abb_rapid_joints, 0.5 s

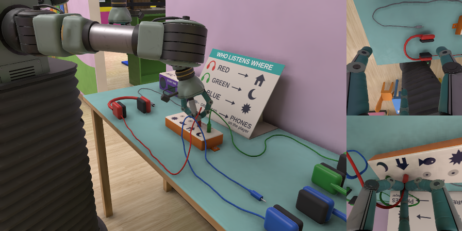R joints 90 80 -105 120 95 -100 51, 391 -487 808, 13 -30 -95, 91 40 0, 4, tips 0 -10 132, 9 6 131, -8 5 133. L joints 104 2 -87 78 -117 119 -53, 488 -62 996, 0 0 -100, 0 -100 0, 142, tips 0 82 147, 71 -41 147, -71 -41 147. Torso joints 281. Camera -374 -880 1196, 77 50 -40, 55 -84 0
T_ROB_R: MoveAbsJ [90.0,79.8,-104.8,119.8,95.0,-100.0,51.0], vmax, fine, tool0;
T_ROB_R: g_MoveTo 4.0;
T_ROB_R: Set_thumb [0.0,-9.6,131.7];
T_ROB_R: Set_index [9.3,5.8,131.3];
T_ROB_R: Set_middle [-8.1,4.8,132.8];
T_ROB_L: MoveAbsJ [104.2,2.1,-87.1,77.9,-116.9,118.6,-53.0], vmax, fine, tool0;
T_ROB_L: g_MoveTo 142.1;
T_ROB_L: Set_thumb [0.0,82.0,146.6];
T_ROB_L: Set_index [71.1,-41.0,146.5];
T_ROB_L: Set_middle [-71.1,-41.0,146.5];
Set_torso [280.9];

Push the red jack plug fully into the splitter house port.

T_ROB_R: MoveAbsJ [89.1,79.8,-105.3,120.2,94.0,-99.2,51.5], vmax, fine, tool0;
T_ROB_R: g_MoveTo 0.0;
T_ROB_R: Set_thumb [0.0,-3.2,129.0];
T_ROB_R: Set_index [1.2,0.8,127.5];
T_ROB_R: Set_middle [0.7,0.0,127.1];
T_ROB_L: MoveAbsJ [104.3,2.1,-87.1,77.7,-116.8,118.6,-53.2], vmax, fine, tool0;
